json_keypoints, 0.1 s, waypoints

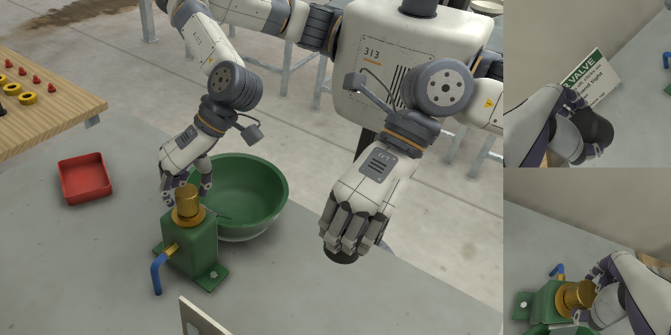R 596 -175 980, 0 1 -100, 90 -45 0, 30, tips 15 15 125, 15 78 126, 6 43 74, -10 41 64, -22 39 58. L 567 115 1073, 0 0 -100, -99 17 0, 47, tips 15 -13 125, 21 -75 125, 4 -76 125, -12 -68 122, -28 -70 110. Base. Camera 962 214 1508, -63 -42 -65, -59 81 5
{"right": {"points": [595.2, -175.4, 1100.3, 573.0, -163.3, 980.4, 618.0, -185.7, 980.3], "thumb": [15.5, 15.4, 124.6], "index": [15.3, 78.1, 125.6], "middle": [6.5, 43.3, 74.3], "ring": [-10.0, 40.8, 64.0], "little": [-21.5, 39.5, 57.8]}, "left": {"points": [566.8, 114.3, 1192.6, 533.5, 120.2, 1072.6, 600.0, 108.8, 1072.5], "thumb": [15.1, -13.3, 124.5], "index": [21.0, -75.3, 125.5], "middle": [4.3, -76.1, 125.2], "ring": [-11.8, -68.1, 121.6], "little": [-27.9, -70.5, 109.6]}, "base": [0.0, 0.0, 0.000]}

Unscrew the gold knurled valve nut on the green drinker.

{"right": {"points": [595.8, -175.1, 1100.4, 581.6, -153.4, 980.5, 610.1, -195.8, 980.3], "thumb": [16.2, 15.4, 124.6], "index": [15.4, 77.5, 125.6], "middle": [6.5, 43.3, 74.6], "ring": [-10.1, 40.8, 64.8], "little": [-20.9, 39.6, 58.6]}, "left": {"points": [566.8, 113.6, 1193.1, 541.7, 118.2, 1073.0, 592.0, 108.8, 1073.1], "thumb": [15.9, -39.6, 119.3], "index": [19.6, -61.6, 122.6], "middle": [6.0, -64.6, 121.7], "ring": [-12.0, -66.9, 121.4], "little": [-27.9, -71.3, 109.5]}, "base": [0.0, 0.2, 0.000]}
